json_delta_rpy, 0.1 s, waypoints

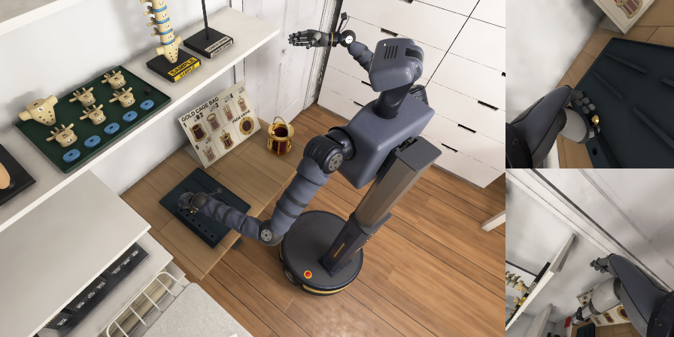R 601 -122 1340, 1 100 -4, 100 -1 -9, 96, tips 15 -12 123, 21 106 124, 4 106 125, -13 107 122, -28 104 102. L 400 628 864, -1 17 -99, -100 -8 0, 31, tips 15 -24 125, 24 -70 125, 7 -70 125, -10 -40 66, -21 -40 59. Base. Camera -257 742 2058, 47 -33 -82, -57 -82 0

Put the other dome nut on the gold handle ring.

{"right": {"position": {"x": -0.1, "y": -0.7, "z": -0.3}, "thumb": {"thumb_x": 0.0, "thumb_y": 0.1, "thumb_z": 0.0}}, "left": {"position": {"x": 0.9, "y": 0.6, "z": -14.2}, "rotation": {"roll": 0.4, "pitch": -0.4, "yaw": 0.0}, "grip": 0.31, "thumb": {"thumb_x": 0.0, "thumb_y": -0.2, "thumb_z": -0.1}, "index": {"index_x": -0.1, "index_y": -0.6, "index_z": -0.1}, "middle": {"middle_x": 0.5, "middle_y": -0.3, "middle_z": 0.0}, "ring": {"ring_x": 0.0, "ring_y": 0.0, "ring_z": 0.1}, "little": {"little_x": -0.7, "little_y": 0.0, "little_z": 0.2}}, "base": {"forward": 0.2, "left": 0.0, "turn_left": 0.0}}
